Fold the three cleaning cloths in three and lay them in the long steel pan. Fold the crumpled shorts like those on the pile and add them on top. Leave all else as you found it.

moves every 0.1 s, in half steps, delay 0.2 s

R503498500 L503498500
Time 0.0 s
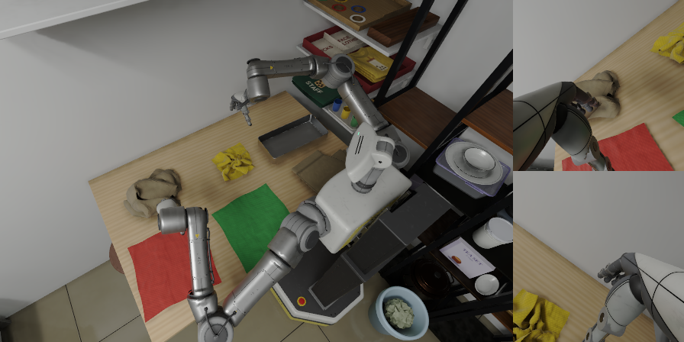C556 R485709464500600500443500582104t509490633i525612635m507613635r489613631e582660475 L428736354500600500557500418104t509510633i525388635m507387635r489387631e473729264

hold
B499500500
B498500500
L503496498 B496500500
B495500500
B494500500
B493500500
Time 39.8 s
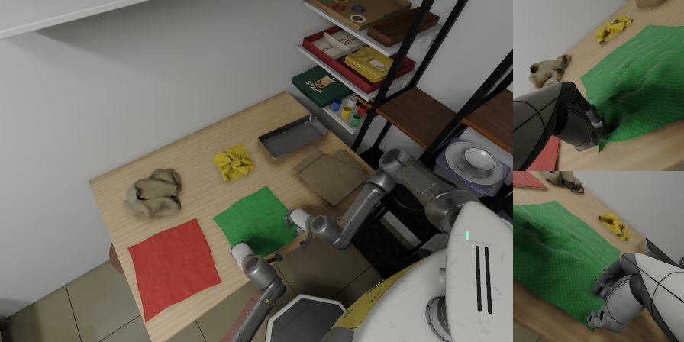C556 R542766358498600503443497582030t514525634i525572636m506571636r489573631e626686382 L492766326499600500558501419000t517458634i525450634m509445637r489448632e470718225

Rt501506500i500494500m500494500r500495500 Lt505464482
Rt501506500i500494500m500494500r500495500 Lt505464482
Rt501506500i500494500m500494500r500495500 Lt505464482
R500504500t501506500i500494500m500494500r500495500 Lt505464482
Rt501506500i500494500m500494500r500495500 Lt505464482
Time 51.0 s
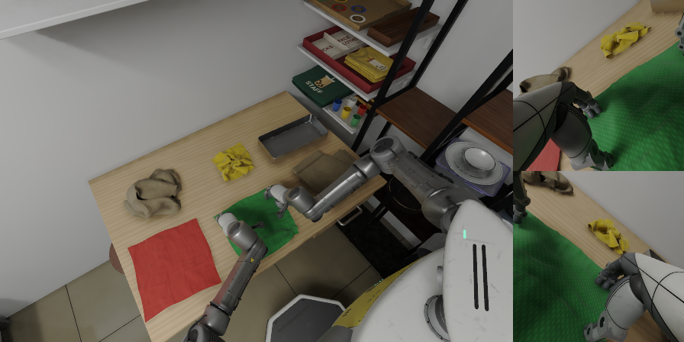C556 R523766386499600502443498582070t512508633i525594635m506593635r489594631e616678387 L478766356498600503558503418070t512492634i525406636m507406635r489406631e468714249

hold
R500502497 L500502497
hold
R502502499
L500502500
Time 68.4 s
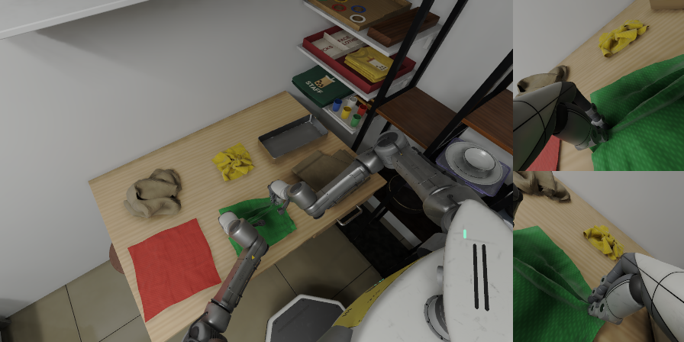C556 R523757386498600503443497582000t516537635i524551635m507552636r489551631e617673389 L479766357499600500558500419000t517459635i526446636m507446636r489449631e468714250

R502494499500498500500t502514496 L500486497t502486495
R500492500t502514496 L500478497t502486495
R501490502t502514496 L500468497500500497500t502486495
R501488502t502514496 L502460496t502486496
R503484500t502514496 L501456494t502486496
R502480499497500500500t502514496 L501456494t502486496
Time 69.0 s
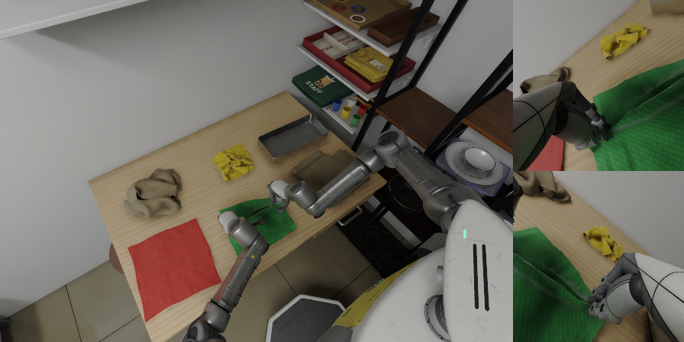C556 R523756386498600503442497581000t516537635i524551635m507552636r489551631e618672389 L479762356500600500558500419000t517459635i526446636m507446636r489449631e467714250

R500478497t502514496 L502454496t502486495e484484509
R500476497t502514496 L502454496t502486495
R502474499t502514496 L504454495t502486495
R503472498t502514496 L504454495t502486496
R502468496499500498500t502514496e496476508 L504454495t502486496
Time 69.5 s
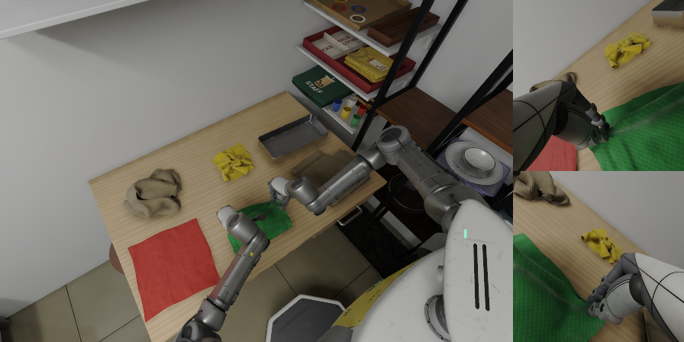C556 R523751386498600501442498581000t516537635i524551635m507552636r489551631e618669390 L479751356501600500558500419000t517459635i526446636m507446636r489449631e464711251

R502466496t502514496e494472509 L502456493t502486496
R502464496t502514496 L502456493t502486495
R502462496t502514496 L504454495t502486495
R504458495t502514496 L504454495t502486495
R504456495t502514496 L504454495t502486496
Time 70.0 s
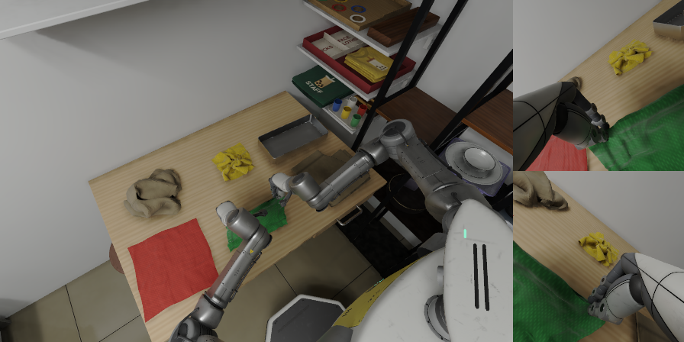C556 R524744386499600501442499581000t516537635i524551635m507552636r489551631e619664392 L479740355501600500558500419000t517459635i526446636m507446636r489449631e462708253

R504454495t502514496 L502454493t502486496e486482515
R505452494499500498500t502514496 L502454493t502486496
R502450493t502514496e499462508 L504454492t502486495
R502446493t502514496e499460508 L505454494t502486495
R507444492t502514496e500460507 L505456494t502486495
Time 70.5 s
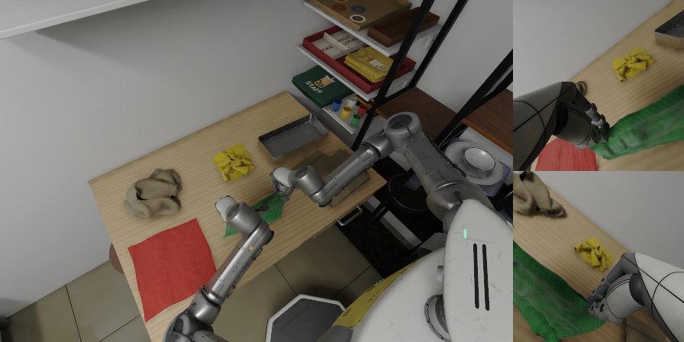C556 R525732385499600500442499581000t516537635i524551635m507552636r489551631e621657394 L480728353500600500558500419000t517459635i526446636m507446636r489449631e459705256

R506442491t502514496 L505456494t502486496
R504444492t502514496 L505458494t502486496
R505452494t502514496 L502464493t502486496
R504460495t502514496 L504472495t502486495
R504472495t502514496 L502480496t502486495
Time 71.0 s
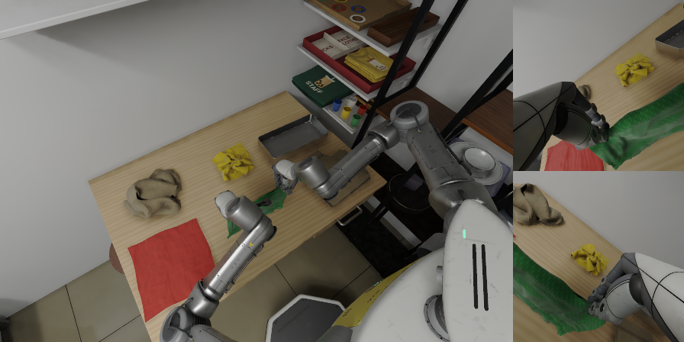C556 R525720383499600500442499581000t516537635i524551635m507552636r489551631e621647396 L481718352501600500558500419000t517459635i526446636m507446636r489449631e457702260

Rt502514496 Lt502486495
Rt502514496 L500496497t502486496
Rt502514496 Lt502486496
Rt502514496 Lt502486496
Rt502514496 Lt502486495
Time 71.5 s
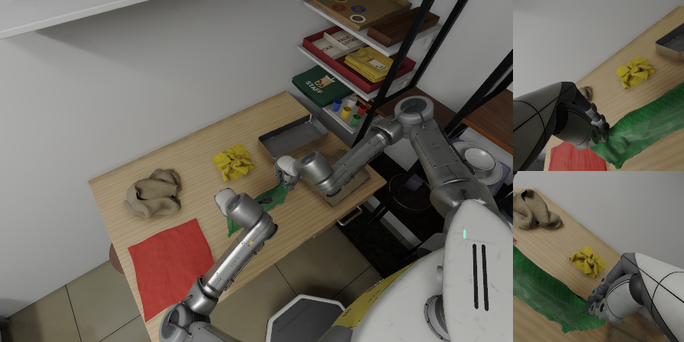C556 R526713383500600500442500581000t516537635i524551635m507552636r489551631e622644396 L482713352501600500558500419000t517459635i526446636m507446636r489449631e457701261

Rt502514496 Lt502486495
Rt502514496 Lt502486495
Rt502514496 Lt502486496
Rt502514496 Lt502486496
Rt502514496 Lt502486496
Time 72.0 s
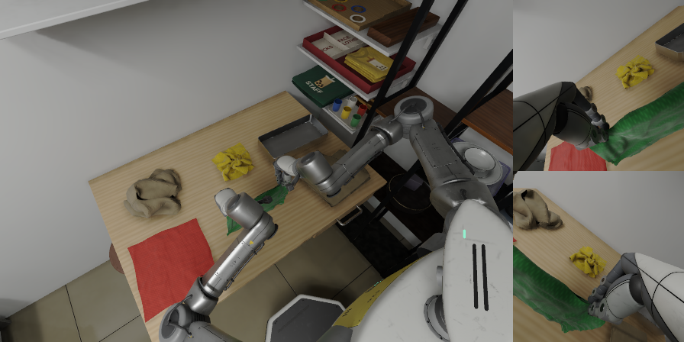C556 R526713383500600500442500581000t516537635i524551635m507552636r489551631e622644396 L482712352501600500558500419000t517459635i526446636m507446636r489449631e457701261

Rt502514496 Lt502486495
Rt502514496 Lt502486495
Rt502514496 Lt502486495
Rt502514496 Lt502486496
Rt502514496 Lt502486496
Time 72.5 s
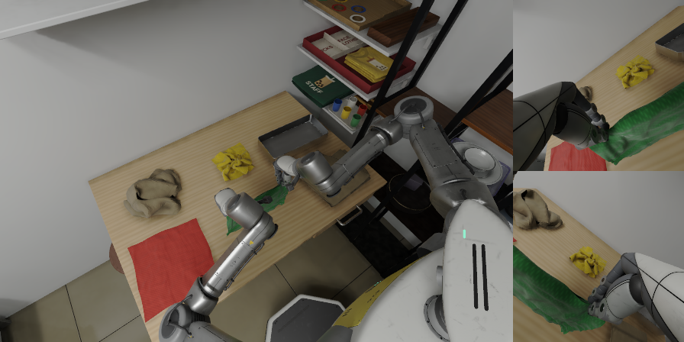C556 R526713383500600500442500581000t516537635i524551635m507552636r489551631e622644396 L482713352501600500558500419000t517459635i526446636m507446636r489449631e457701261

Rt502514496 Lt502486496
Rt502514496 Lt502486495
Rt502514496 Lt502486495
Rt502514496 Lt502486495
R495498504t502514496 L497498502t502486496
R489498513t502514496 L489498513t502486496
R482498526t502514496 L482500526t502486496
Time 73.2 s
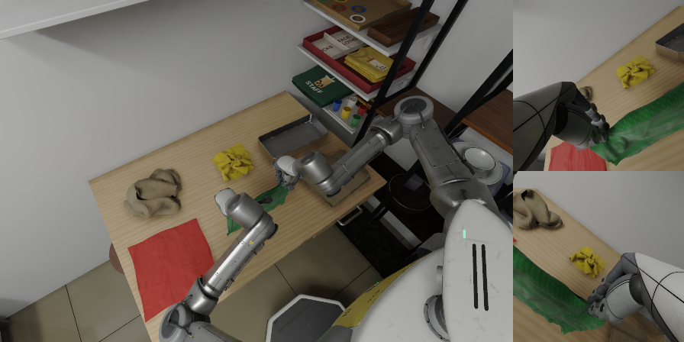C556 R526713383500600500442500581000t516537635i524551635m507552636r489551631e622644396 L482713352501600500558500419000t517459635i526446636m507446636r489449631e457701261

R474500536t502514496e483494500 L474500536t502486495
R469502543t502514496e478490501 L471502541t502486495
R468504544t502514496 L468502544501500502500t502486495
R468506541t502514496 L468506541t502486496
R470504540t502514496 L471506541t502486496
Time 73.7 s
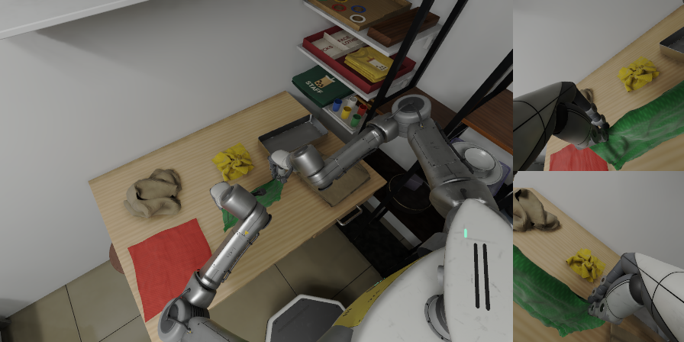C556 R521713390500600500442500581000t516537635i524551635m507552636r489551631e619642396 L476713359501600499558499419000t517459635i526446636m507446636r489449631e456698265

R473508537t502514496 L474510536t502486496e496484518
R475510533t502514496 L477510532t502486495
R478512531t502514496 L479512528t502486495
R482514526t502514496 L480514527t502486495
R484514522500500500500t502514496 L483514525t502486496
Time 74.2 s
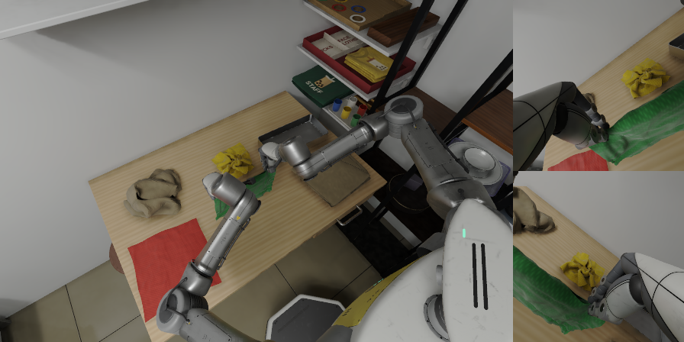C556 R513716401500600500442500581000t516537635i524551635m507552636r489551631e614644396 L469716370500600499558499419000t517459635i526446636m507446636r489449631e456694270

R487516519t502514496 L487514519t502486496
R489516516t502514496 L488516514t502486496
R491518512t502514496 L490518510t502486495
R493518508t502514496e483508497 L495518506t502486495
R498518504t502514496 L497520502t502486495
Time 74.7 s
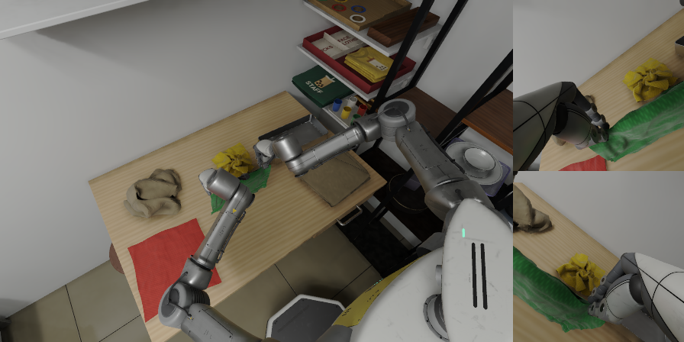C556 R508720407500600499442501581000t516537635i524551635m507552636r489551631e610647395 L464720376500600499558499419000t517459635i526446636m507446636r489449631e457694273

R500522500t502514496 L500524500t502486496
R500532497t502514496 L502532496t502486496
R502538493t502514496 L504538495t502486496
R504540492t502514496 L505540494t502486495
R507538492t502514496 L506538491t502486495
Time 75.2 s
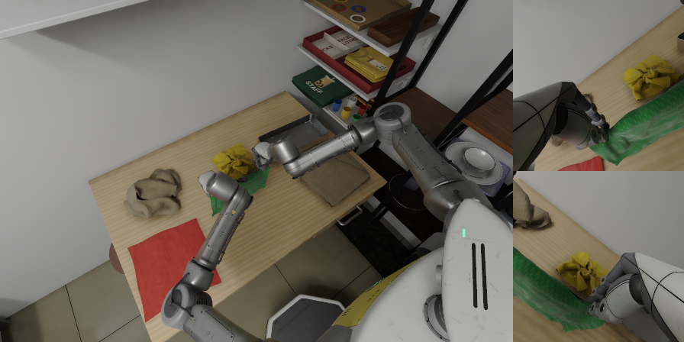C556 R507727409500600500442500581000t516537635i524551635m507552636r489551631e608650395 L463727377500600500558500419000t517459635i526446636m507446636r489449631e458696272

R509534488t502514496 L507532490t502486495
R511526484t502514496 L509526486t502486496
R515522479t502514496 L515522479t502486496
R518520474t502514496e503512498 L517520473t502486496
R522520469t502514496 L521520467t502486495e501512477
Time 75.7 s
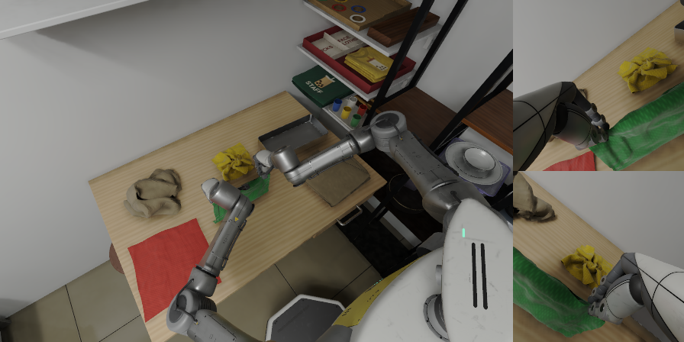C556 R509736407500600500442500581000t516537635i524551635m507552636r489551631e609657393 L465736376500600500558500419000t517459635i526446636m507446636r489449631e461701269

R522516466t502514496 L522516466t502486495
R524512465t502514496 L524512465t502486495
R522508469t502514496 L523508468500502500500t502486496
R520506473t502514496 L520506473t502486496
R513502481t502514496 L511502482t502486496
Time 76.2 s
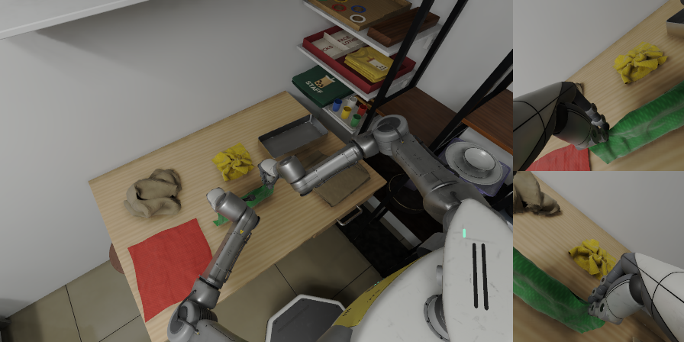C556 R514741399500600500442500581000t516537635i524551635m507552636r489551631e612661393 L470741368500600500558500419000t517459635i526446636m507446636r489449631e461705262

Rt502514496 Lt502486495
Rt502514496 L500500497t502486495
Rt502514496 Lt502486495
Rt502514496 Lt502486496
Rt502514496 Lt502486496
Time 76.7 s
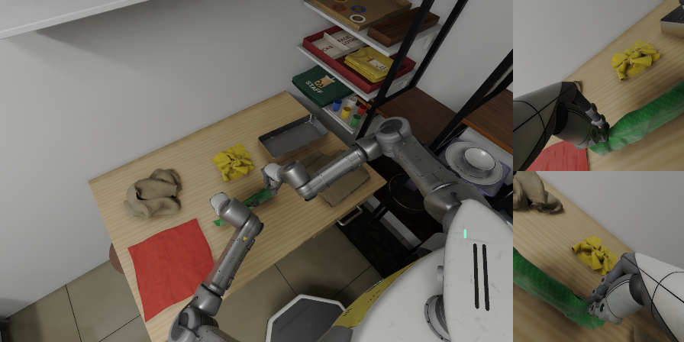C556 R517742396500600500442500581000t516537635i524551635m507552636r489551631e614662392 L473742364500600500557500418000t517459635i526446636m507446636r489449631e462706259

R502496496t502514496 L502496496t502486496
R504490495t502514496 L504488495t502486495
R507480492t502514496 L506480491t502486495
R509470488t502514496 L508470487t502486495
R511464484t502514496 L510466483t502486496
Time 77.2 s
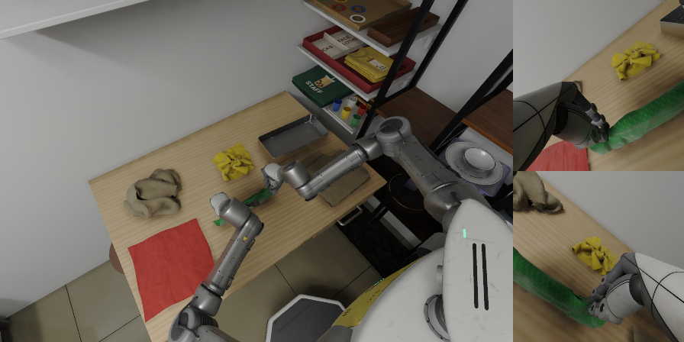C556 R517741395500600500442500581000t516537635i524551635m507552636r489551631e615662393 L473741364500600500557500418000t517459635i526446636m507446636r489449631e462706259

R513462481t502514496e505474506 L513462481t502486496
R515460479t502514496 L515460479t502486496
R516462478t502514496 L515462479t502486495
R518468477t502514496 L515468477499498498500t502486495
R517472475t502514496 L517474475t502486495e494496499
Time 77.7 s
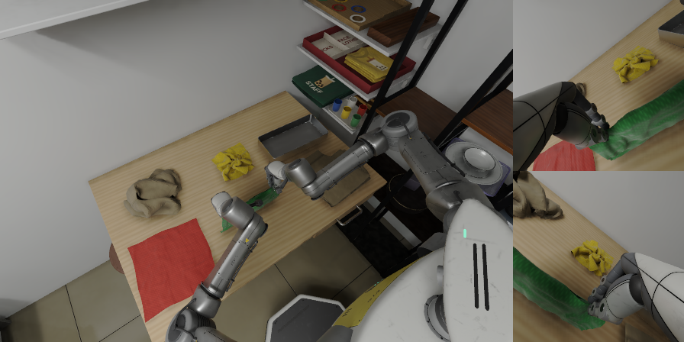C556 R520732391500600500442500581000t516537635i524551635m507552636r489551631e617656394 L476732360500600500557500418000t517459635i526446636m507446636r489449631e461706258

R517478475t502514496 L517478475t502486496
R518484474t502514496 L518484474t502486496
R520492473t502514496 L519490471t502486496
R521496467500502500500t502514496 L522496469t502486495
R524498462t502514496e504502499 L524498465t502486495
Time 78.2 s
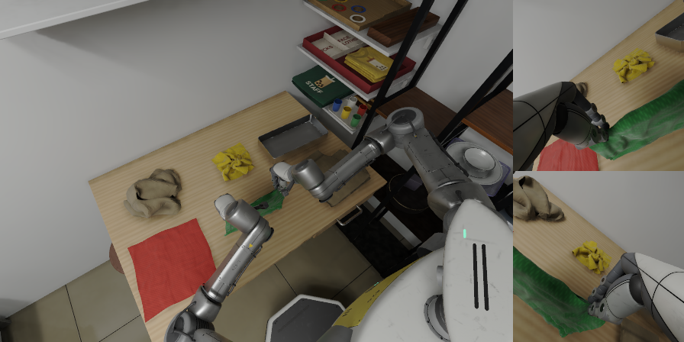C556 R524726385500600500442500581000t516537635i524551635m507552636r489551631e621654394 L480727354501600500558500419000t517459635i526446636m507446636r489449631e460705257

R528498460t502514496 L528498460t502486495
R531498457t502514496 L530498456t502486496
R531500457t502514496 L531498457t502486496
R529500459t502514496 L528500460t502486496
R526500464t502514496 L526500464t502486495e502506486
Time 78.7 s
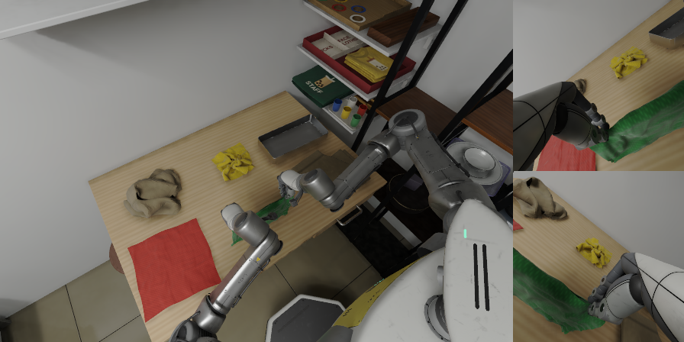C556 R531726375500600500443500582000t516537635i524551635m507552636r489551631e623655394 L487726344500600500558500419000t517459635i526446636m507446636r489449631e462709252

R520500470t502514496 L520500470t502486495
R513500481t502514496 L513500481t502486495
R506506488t502514496e496500501 L507506490t502486496
R504522495t502514496 L504522495t502486496
R500536497t502514496 L503536498t502486496
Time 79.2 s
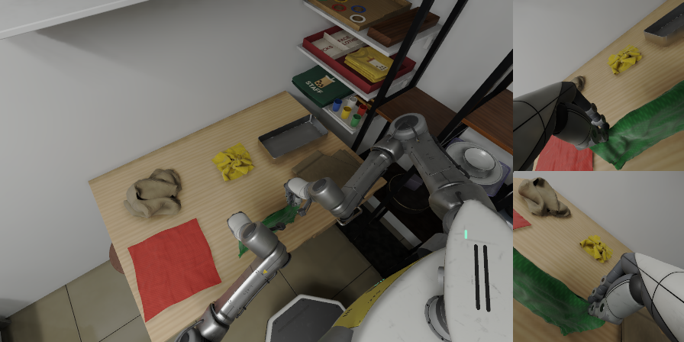C556 R536727368500600500443500582000t516537635i524551635m507552636r489551631e626659393 L492727337500600500558500419000t517459635i526446636m507446636r489449631e463711247

R500538500t502514496 L502538499t502486495
R498532501t502514496 L498532501t502486495
R493524508t502514496 L492524509t502486495
R487520517t502514496 L487520517t502486496
R482516526t502514496 L481516524t502486496
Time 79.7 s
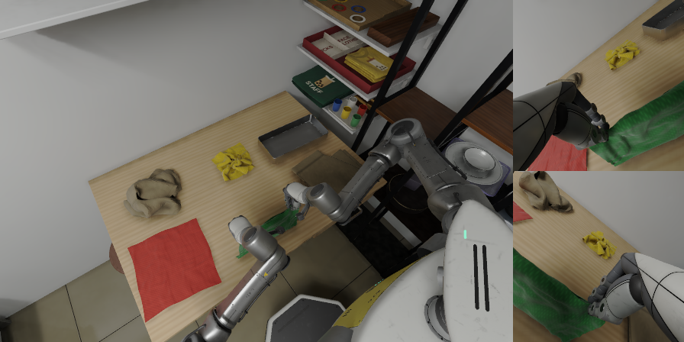C556 R536734369500600500443500582000t516537635i524551635m507552636r489551631e625663392 L492734337500600500558499419000t517459635i526446636m507446636r489449631e465713244

R478514531t502514496e487494502 L478514531t502486496
R476512535t502514496 L475512533t502486495
R476512535t502514496 L473512535t502486495e490486520
R477514532t502514496 L477514532t502486495
R479516528t502514496 L479516528t502486496
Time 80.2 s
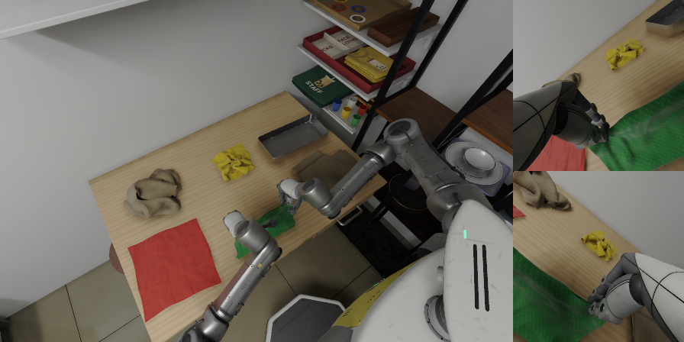C556 R531740377500600500443500582000t516537635i524551635m507552636r489551631e623663392 L486740345501600499558499419000t517459635i526446636m507446636r489449631e464712247

R482518526t502514496 L481520524t502486496
R484520522t502514496 L484522522t502486496
R484522519t502514496 L485522521t502486495
R485524521t502514496 L485524521t502486495
R485526521t502514496e483508497 L484526519t502486495
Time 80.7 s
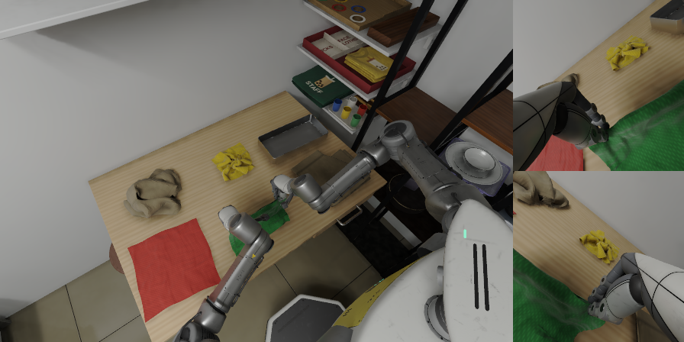C556 R526744383500600500443500582000t516537635i524551635m507552636r489551631e620665392 L481744352501600499558499419000t517459635i526446636m507446636r489449631e463711250

R487526519t502514496 L487526519t502486496
R487526519t502514496 L486526518t502486496
R487528519t502514496 L486528518t502486496
R487530517t502514496 L487530517t502486495
R488532514t502514496 L487532517t502486495e502498513
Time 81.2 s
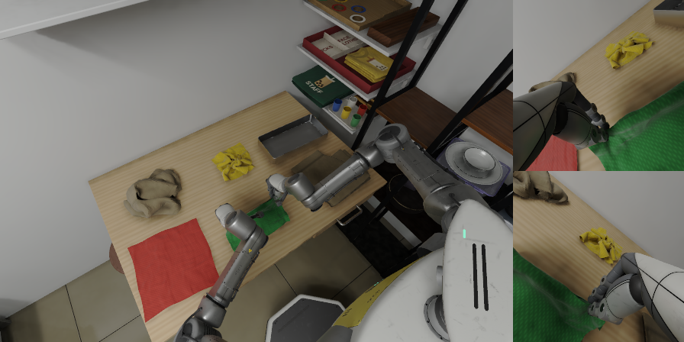C556 R522751389500600500442500582000t516537635i524551635m507552636r489551631e616668391 L477751358501600499558499419000t517459635i526446636m507446636r489449631e464711253

R491530514t502514496 L488530514t502486495
R489528513t502514496 L491528512t502486496
R492522509t502514496 L494522509t502486496
R496516505t502514496 L496516505t502486496
Rt502514496 Lt502486495
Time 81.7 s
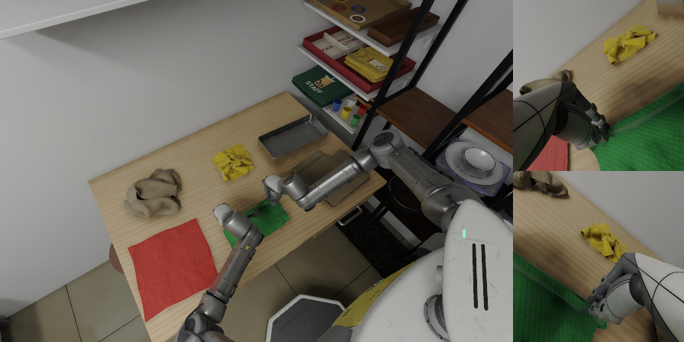C556 R518761394500600500442500582000t516537635i524551635m507552636r489551631e613673389 L474761362501600499558499419000t517459635i526446636m507446636r489449631e466711255

Rt502514496 Lt502486495
Rt502514496 Lt502486495
Rt502514496 Lt502486496
Rt501513496i499495498m499497498r500501500 Lt501487496i498507498r500499500
Rt500505498i501504501m500506500r500509501 Lt500496498i499498500m500496500r499491501
Rt498492499i501518503m500515501r500522502 Lt498511499i500483501m500484500r499478502
Rt497483499i501529501m500525501r500524501 Lt497520499i501476501m500475500r500475501
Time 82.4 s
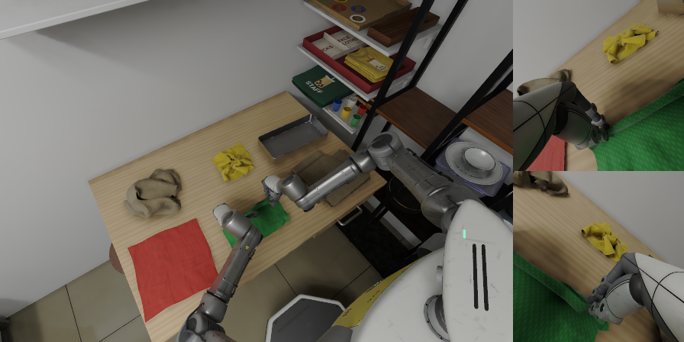C556 R518762395500600500443500582000t516537635i524551635m507552636r489551631e613675388 L473762363501600500558499419000t517459635i526446636m507446636r489448631e466712256

Rt497482500i500526501m500519500r500523500 Lt497521500i500476499r500479499
Ri500517498m500513498r500512499 Lm500487499
Ri500507499m500507499
Rt500499500i500503499r500501499
hold
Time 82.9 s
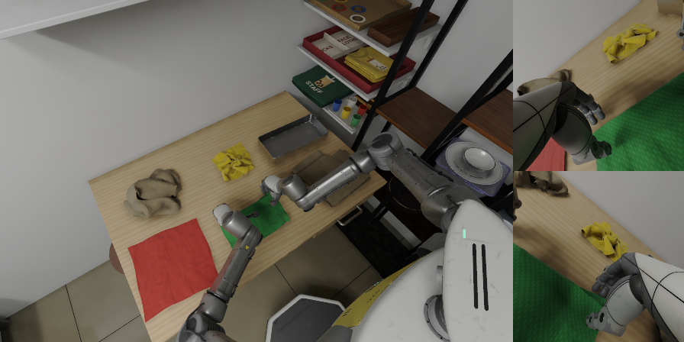C556 R518762395500600500443500582041t514521634i525579637m507577636r489581632e613675388 L473762363501600500558499419043t514479635i525420636m507421636r488419632e466712256

Rm500501500
hold
Lt500499500
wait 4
R502496499 L500496500
R502486499e494486505 L500486497
R502472499 L500474497501500502500
R500460497502498499500 L500460497
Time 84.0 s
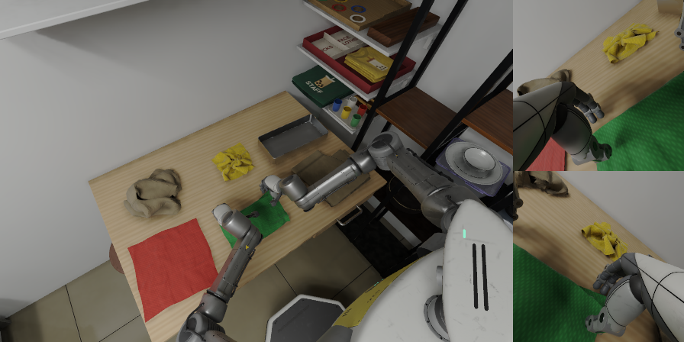C556 R518762395500600500443500582046t513520634i525582636m507582636r489582631e613674388 L473762363501600500558499419046t514480634i525419636m507418635r488418632e466711256

R500456497 L500454497
R502462496 L502462496
R504474495 L504476495
R507484490 L507486490
R511490484 L510490483
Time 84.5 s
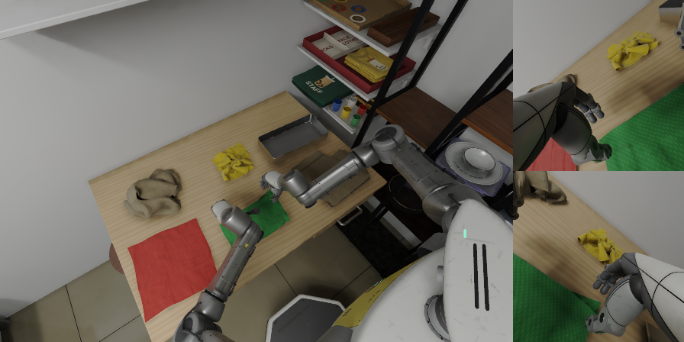C556 R518753394500600501442500581046t513520634i525582636m507582636r489582631e614669390 L473753363500600500558500419046t514480634i525419636m507418635r488418632e464710256

R517494475 L513494473e494500485
R522496469 L517496465
R526496461e513502501 L522496459
R530496456e514504499 L526496454
R535496450e519506499 L528496447
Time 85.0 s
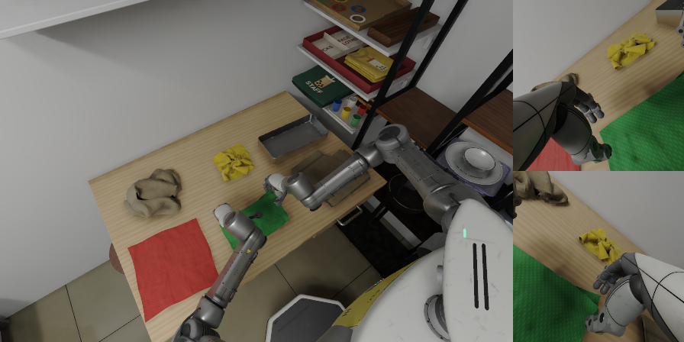C556 R521751390500600501442500581046t513520634i525582636m507582636r489582631e616668391 L476751358500600500558500419046t514480634i525419636m507418635r488418632e463710252

R540500446e519510496 L531498440
R539500444e519512496 L532498439
R537498446e518514494 L532500442
R531498455e514512495 L526500451
R522500466e509510496 L520500463
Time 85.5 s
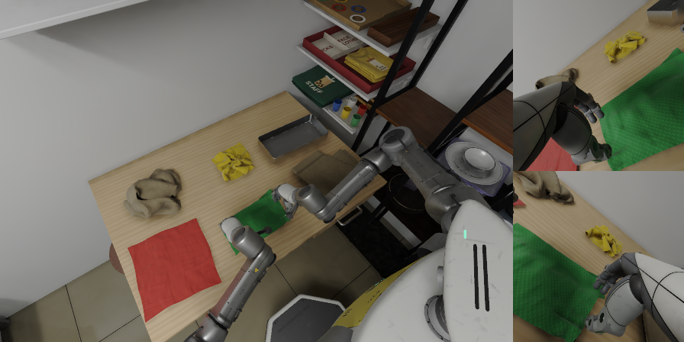C556 R531751376500600501442499581046t513520634i525582636m507582636r489582631e622670390 L484751343500600501558501419046t514480634i525419636m507418635r488418632e465713242

R511500482e503506498 L510500480
L505500494
hold
hold
R499504498 L498502501
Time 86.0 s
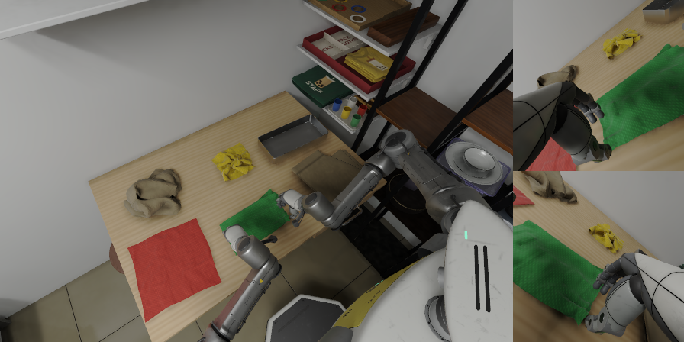C556 R535751370500600501442500581046t513520634i525582636m507582636r489582631e624673389 L487751337500600500558500419046t514480634i525419636m507418635r488418632e466715236

R496508501 L496508505
R491516502501500502500 L492514509
R490520503 L491518512500502500500
R490524503 L491524512
R491526502501500502500e488514494 L494526509
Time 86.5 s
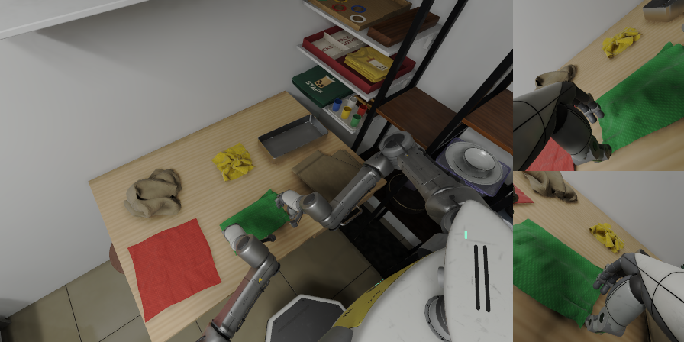C556 R533753371500600501442499581046t513520634i525582636m507582636r489582631e623674388 L486753338500600500558500419046t514480634i525419636m507418635r488418632e466715236

R494528499e491514494 L495528504
R497528500e492514493 L497528500
R500526497 L499526498
R502524499 L500524500
R502520499 L502520499500500500500
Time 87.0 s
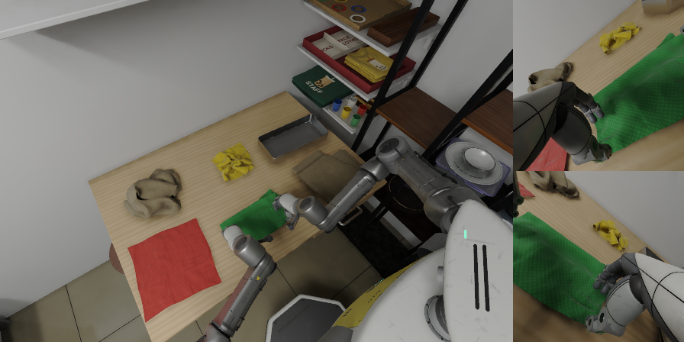C556 R531760371499600501442499581046t513520634i525582636m507582636r489582631e621678387 L485760340500600500557500418046t514480634i525419636m507418635r488418632e467716237

R502514499 L500514497
R500508497 L502506499
hold
hold
hold
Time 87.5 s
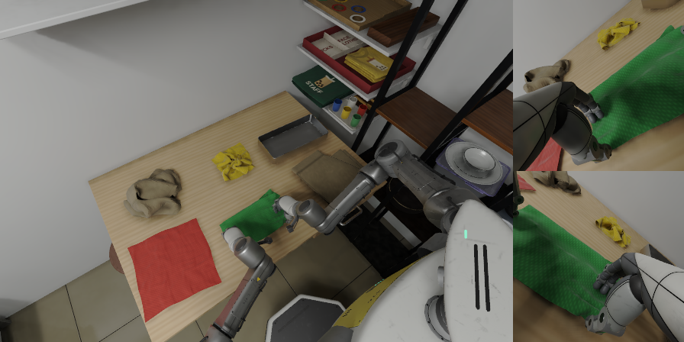C556 R531765371499600501442499581046t513520634i525582636m507582636r489582631e621681385 L485765340500600500557500418046t514480634i525419636m507418635r488418632e468717236

L500500497
hold
R502500499
hold
R502500499 L502500499
R502500499 L502502499
hold
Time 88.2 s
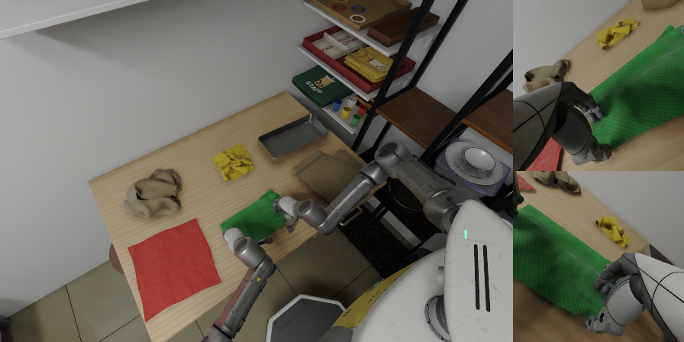C556 R531765371499600501442499581046t513520634i525582636m507582636r489582631e621681385 L485765340500600500557500418046t514480634i525419636m507418635r488418632e468717236

R500500497
R500500497
L499500498
R502500499 L499502498
R502502499
hold
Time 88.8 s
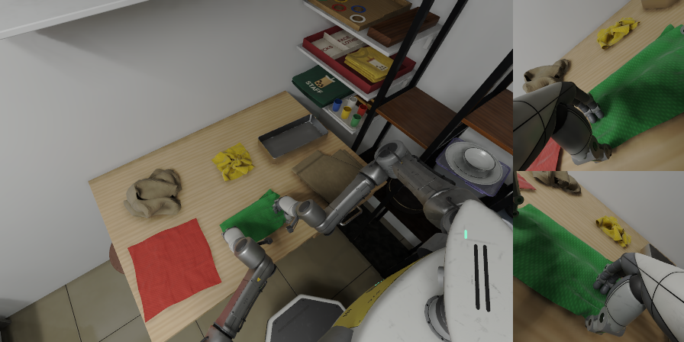C556 R531766371499600501442498581046t513520634i525582636m507582636r489582631e621682385 L485766340500600500557500418046t514480634i525419636m507418635r488418632e469717236

hold
hold
Rt501504500i500496500m500496500r500497500 L502498499t501495500i500505500m500503500r500504500
Rt501508500i500493500m500493500r500493500 Lt501492500i500508500m500507500r500507500
Rt502510500i500490500m500490500r500490500 Lt502489500i500511500m500510500r500510500
Rt502511500i500489500m500489500r500489500 Lt502490500i500506500m500511500r500511500
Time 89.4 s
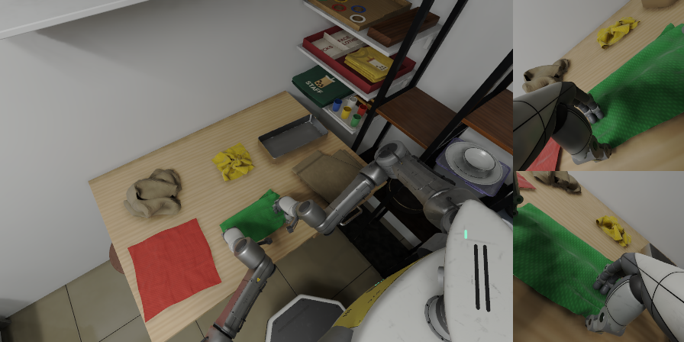C556 R532766371499600501442498581042t514521634i525580636m507579636r489581631e621682385 L484766340500600500557500418041t514478635i525421636m507420635r488420632e469717236

Rt500503499i500498499m500499499r500493500 Lt501495500i500506500m500505500r500506500
Rt500507498i499496499m500498499r500493500 Lt501496500i500505500m500505500r500504500
Rt500501500i500497500m500497500r500499500 Lt500497499i499504499m500501500r500505500
Rt500502501i500497501r500499500 L502500499t500499500i500502500r500501500
Ri500498500 Lm500501500
